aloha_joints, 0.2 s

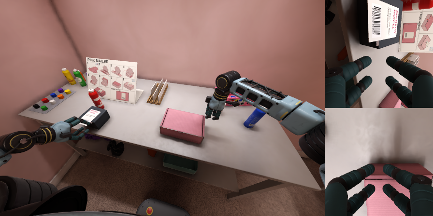R joints 89 25 -91 69 88 -87 -133, 578 -139 124, 3 0 -100, -100 5 -3, 12, tips 19 -14 131, 19 14 131, -19 14 131, -19 -14 131. L joints 94 138 -112 129 -84 29 -25, 346 484 121, 77 -8 -63, 63 -4 78, 22, tips 19 19 131, 19 -19 131, -19 -19 131, -19 19 131. Torso joints 670. Base. Head 14 45. Camera 131 21 573, 69 17 -70, 25 -97 0
[1.640, 2.415, -1.949, 2.257, -1.469, 0.498, -0.437, 0.19, 0.019, 0.019, 0.131, 0.019, -0.019, 0.131, -0.019, -0.019, 0.131, -0.019, 0.019, 0.131, 1.554, 0.440, -1.588, 1.198, 1.542, -1.520, -2.328, 0.10, 0.019, -0.014, 0.131, 0.019, 0.014, 0.131, -0.019, 0.014, 0.131, -0.019, -0.014, 0.131, 0.670, 0.000, 0.000, 0.000, 0.249, 0.780]

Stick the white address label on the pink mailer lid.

[1.878, 2.545, -2.026, 1.974, -1.004, 0.645, -1.104, 0.20, 0.019, 0.018, 0.131, 0.019, -0.020, 0.131, -0.019, -0.019, 0.131, -0.019, 0.019, 0.131, 1.554, 0.440, -1.588, 1.198, 1.541, -1.520, -2.327, 0.11, 0.019, -0.014, 0.131, 0.019, 0.014, 0.131, -0.019, 0.014, 0.131, -0.019, -0.014, 0.131, 0.670, 0.000, 0.000, 0.000, 0.247, 0.780]
